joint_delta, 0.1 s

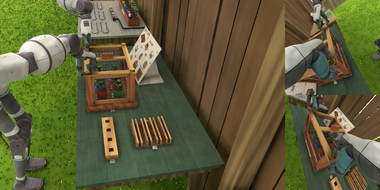R joints 75 66 -83 125 62 -49 22, 540 -184 252, -1 0 -100, 74 68 0, 17, tips 24 31 133, 26 84 135, 9 54 89. L joints 74 61 -78 113 98 -56 -39, 542 172 254, -1 1 -100, -12 99 1, 17, tips 24 -31 133, 25 -84 135, 9 -54 91. Torso joints 564. Base. Camera 576 -1374 939, 18 80 -58, 98 -20 3

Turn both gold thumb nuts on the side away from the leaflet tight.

R532494474455674534240499t500499500i500500500m500500504 L501531482557356573755499t500500500i500501500m500499502 B500500500
